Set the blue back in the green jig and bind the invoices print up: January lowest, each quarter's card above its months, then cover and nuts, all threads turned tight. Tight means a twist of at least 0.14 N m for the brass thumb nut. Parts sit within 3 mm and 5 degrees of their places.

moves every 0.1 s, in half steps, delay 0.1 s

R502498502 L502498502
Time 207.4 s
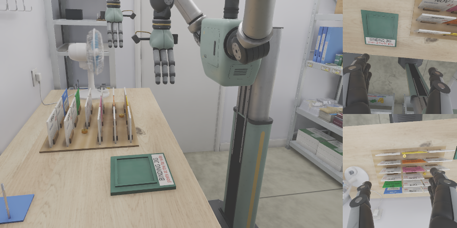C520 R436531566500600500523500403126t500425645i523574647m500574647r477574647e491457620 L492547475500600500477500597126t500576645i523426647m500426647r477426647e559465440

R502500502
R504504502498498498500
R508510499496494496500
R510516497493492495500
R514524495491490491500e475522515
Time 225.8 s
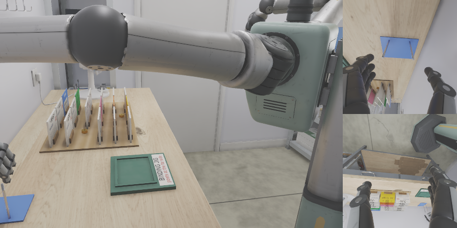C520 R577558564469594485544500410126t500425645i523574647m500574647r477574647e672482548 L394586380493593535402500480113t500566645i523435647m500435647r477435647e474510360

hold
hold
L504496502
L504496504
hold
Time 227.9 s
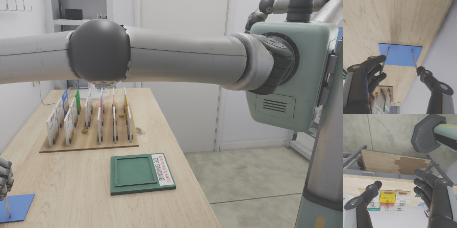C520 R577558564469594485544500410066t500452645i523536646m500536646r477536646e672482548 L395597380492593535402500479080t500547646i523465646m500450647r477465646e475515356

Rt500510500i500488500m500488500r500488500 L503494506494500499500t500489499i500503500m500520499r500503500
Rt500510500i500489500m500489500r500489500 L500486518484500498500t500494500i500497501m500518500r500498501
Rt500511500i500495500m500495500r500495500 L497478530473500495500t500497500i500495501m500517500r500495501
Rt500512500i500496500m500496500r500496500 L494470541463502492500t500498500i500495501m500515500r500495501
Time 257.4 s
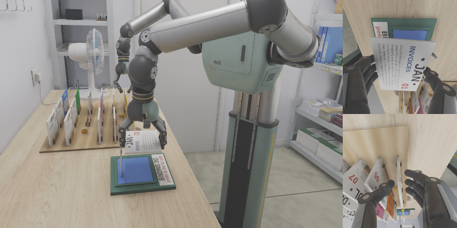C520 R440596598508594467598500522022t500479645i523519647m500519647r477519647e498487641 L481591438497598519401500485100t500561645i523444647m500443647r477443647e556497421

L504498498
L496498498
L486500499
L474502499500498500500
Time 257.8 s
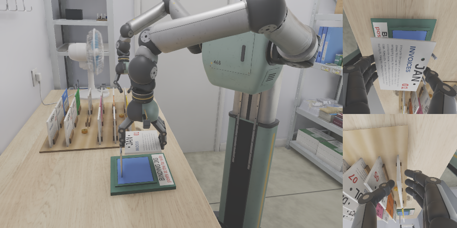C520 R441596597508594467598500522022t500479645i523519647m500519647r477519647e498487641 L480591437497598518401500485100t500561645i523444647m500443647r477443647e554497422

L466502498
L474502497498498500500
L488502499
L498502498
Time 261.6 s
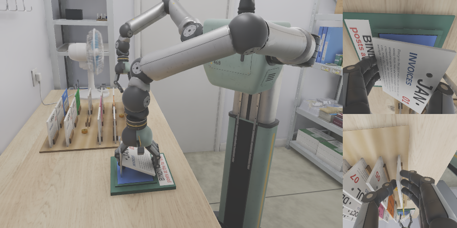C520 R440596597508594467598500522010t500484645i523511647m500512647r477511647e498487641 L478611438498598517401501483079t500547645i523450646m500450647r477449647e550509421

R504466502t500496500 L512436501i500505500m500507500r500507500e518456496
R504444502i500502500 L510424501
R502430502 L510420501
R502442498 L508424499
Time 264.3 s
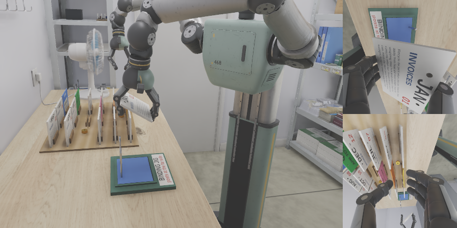C520 R438560574514593466598492521030t500476645i523523646m500523646r477523647e493477633 L472571450487598513401488490078t500546645i523451646m500450647r477450647e554486429

R489478380492508465500 L457494571494510517500e474494535
R492478386492508465500 L461492566494510519500
R492476390492508465500e418504426 L463492564492510519500
R492478384492508463500e427498417 L461494566492510519500
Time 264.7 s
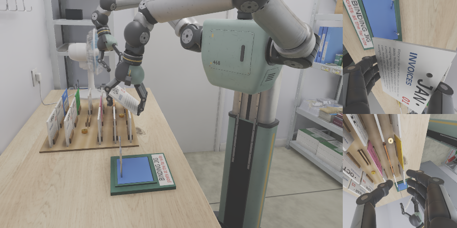C520 R436556548537585461593467516030t500476645i523523646m500523646r477523647e472480618 L461570465476597509403475500078t500546645i523451646m500450647r477450647e548485436

R489478380492508463500 L457494569492512517500
R487478381492508463500 L453494571492512517500
R486478385490508465500 L451494573492512519500
R490482403491508471500 L457494571494510519500
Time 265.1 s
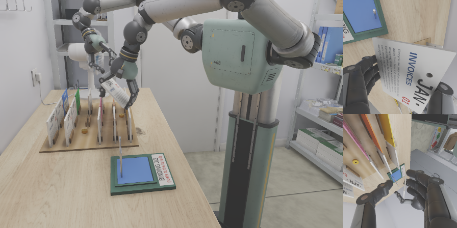C520 R434551522557570456581442513030t500476645i523523646m500523646r477523647e458484600 L450569480464593505407464510078t500546645i523451646m500450647r477450647e541485446

R497486434494506481500 L468494556494508515500
R502488464497504490500 L480494538495506513500
R505492485498502496500 L494494519
L503496506
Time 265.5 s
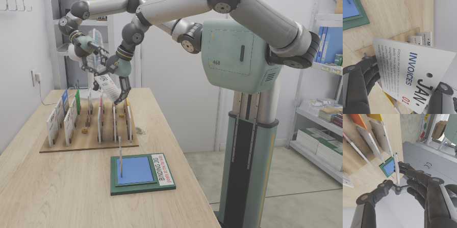C520 R432549509564560453572432512030t500476645i523523646m500523646r477523647e454488595 L442569491456590503412456517078t500546645i523451646m500450647r477450647e538486452

hold
hold
hold
hold
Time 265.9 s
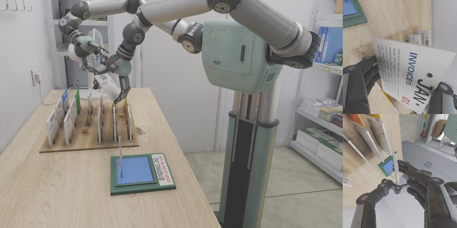C520 R433549509564560452572432512030t500476645i523523646m500523646r477523647e454488595 L442568491455589503412455516078t500546645i523451646m500450647r477450647e538486452

R508502499
R514510499
R520522496
R526530495498500502500
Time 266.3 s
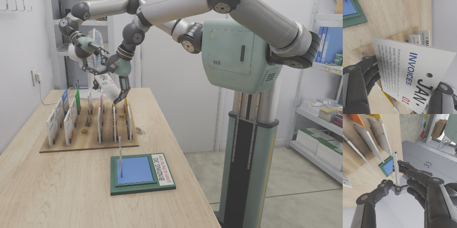C520 R434551509564560452572432512030t500476645i523523646m500523646r477523647e453490597 L442568491455589503412455516078t500546645i523451646m500450647r477450647e538486452

R526530495
R522524496
R516514496 L504498500
R510506497
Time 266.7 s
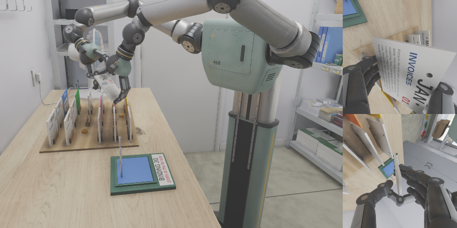C520 R438557508564560452573433513030t500476645i523523646m500523646r477523647e453494599 L442568491455589503412455516078t500546645i523451646m500450647r477450647e538486452

hold
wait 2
Rt500504500i500497500m500497500r500497500
Rt500505500i500496500m500495500r500495500
Rt500506500i500496500
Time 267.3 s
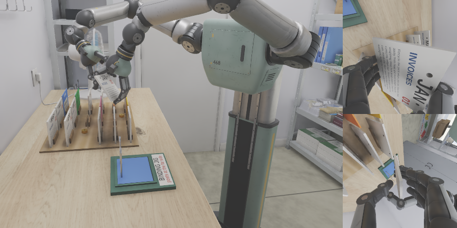C520 R439558507564560452573433513026t500478645i523521646m500521646r477521647e453494599 L442568491455589503412455516078t500546645i523451646m500450647r477450647e538486452

Rt500506500i500496500m500495500r500495500
Rt500505500i500496500m500495500r500495500
Rt500505500i500496500m500495500r500495500
Rt500505500i500496500m500495500r500495500
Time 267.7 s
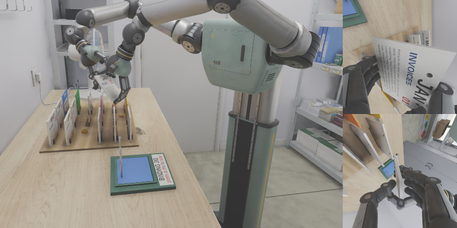C520 R439558507564560452573433513014t500484645i523516646m500515646r477515647e453494599 L442568491455589503412455516078t500546645i523451646m500450647r477450647e538486452

Rt500505500i500496500m500495500r500495500
Rt500505500i500496500m500495500r500495500
Rt500505500i500496500m500495500r500495500
Rt500505500i500496500m500495500r500495500
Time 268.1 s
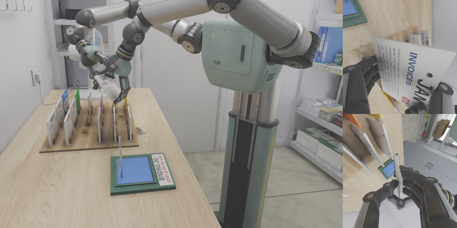C520 R439558507564560452573433513003t500489646i523511646m500510647r477510647e453494599 L442569491455589503412455516078t500546645i523451646m500450647r477450647e538486452

Rt500500499i500496500m500499500r500499500
Rt500500499i500495500r500500499
Rt500503499i500500499m500498499r500498499
Rt500508498i500500499m500496499r500495499
Rt500512496i500498499m500494498r500493498
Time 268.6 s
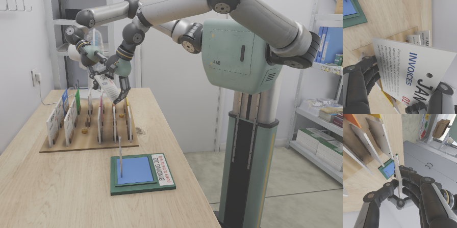C520 R439558507564560452573433513003t500489645i523510646m500509647r477510647e453494599 L442569491455589503412455516078t500546645i523451646m500450647r477450647e538486452

Rt500513494i500495498m500493497r500492497
Rt500512495
hold
R504498502m500493497
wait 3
Lt500498500i500502500m500503500r500504500
Lt500499500i500500501m500500501r500500501
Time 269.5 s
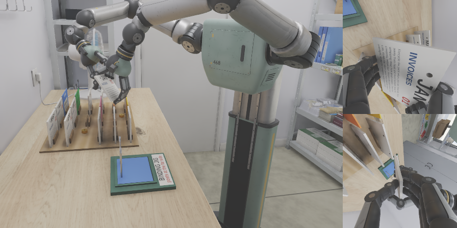C520 R439558508564560452573433513001t500490645i523510646m500509647r477509647e453494600 L442568491455589503412456516080t500546645i523449647m500449647r477448647e538486452

Lt500501500i500499500m500499500r500499500
Lt500501500
Lt500502501i500499500m500499500r500499500
Lt500502500i500499500m500499500r500499500
Lt500506500i500495500m500495500r500495500
Lt500513500i500492500m500491500r500492500
Lt500517500i500488500m500489500r500490500
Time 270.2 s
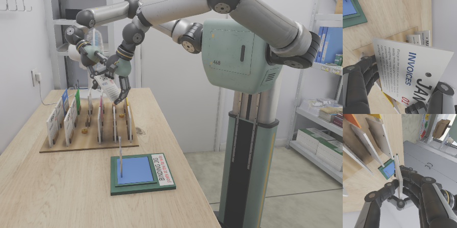C520 R439558508564560452573433513001t500490645i523510646m500509647r477509647e453494600 L442568491455589503412456516087t500550645i523446647m500446647r477445647e538486452

Lt500516500i500489500m500489500r500489500
Lt500512500i500490500m500490500r500490500
Lt500508500i500492500m500492500r500491500
Lt500506500r500495500
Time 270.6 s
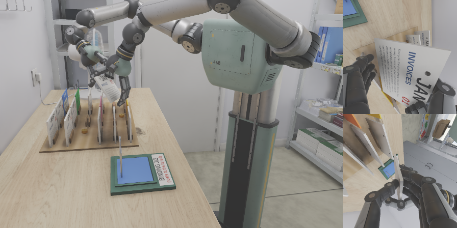C520 R439558508564560452573433512001t500490645i523510646m500509647r477509647e453494600 L442568491455589503412455516118t500567645i523432647m500432647r477432647e538486452

Lt500505500i500498500r500499500
Lt500503500
hold
L506492499
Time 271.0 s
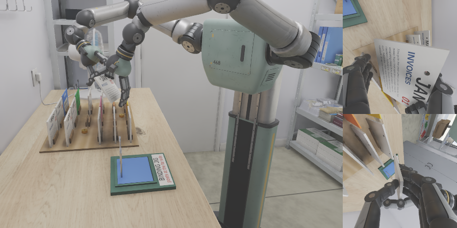C520 R439558508564560452573433512001t500490645i523510646m500509647r477509647e453494599 L442568491455589503412455516126t500573645i523429647m500429647r477430647e538486452

L512484499
L520470500500500504500t500499500
L530454499499500512500
L536456498497498526500
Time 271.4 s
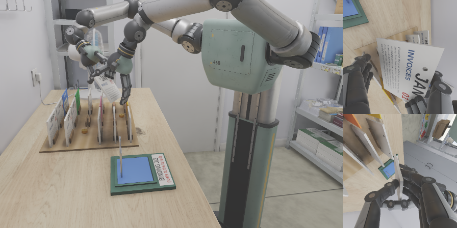C520 R438558508564560452573433513001t500490645i523510646m500509647r477509647e453494600 L444564491453588503413453516126t500573645i523429647m500429647r477430647e542482449

L536474500496496541500
L530488503497494549500e528492463
L524498503497496551500e516500476
L519502504496496541500
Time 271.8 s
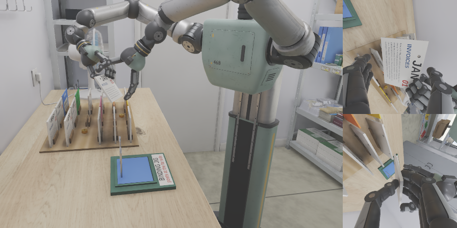C520 R439558507564560452573433512001t500490645i523510646m500509647r477509647e453494599 L450558491428570499431429516126t500572645i523429647m500429647r477430647e548479441

L512500503499498524500
L508498501499500512500
hold
L504498500500500502500
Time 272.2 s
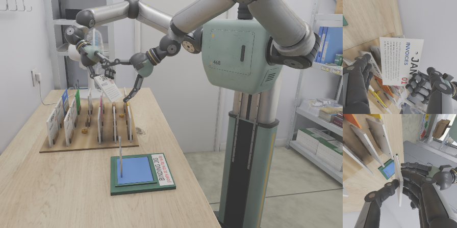C520 R438558508564560452573433512001t500490645i523510646m500509647r477509647e453494599 L452559492418557497443419517126t500572645i523429647m500429647r477430647e549480440

hold
hold
L490508503502500500500
L478516504504500498500
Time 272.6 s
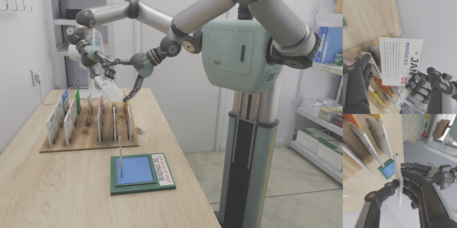C520 R439558508564560452573433512001t500490645i523510646m500509647r477509647e453494599 L452559492418557497444419516126t500572645i523429647m500429647r477430647e548481440

L472520503
L474518499
L486512499
L496504500
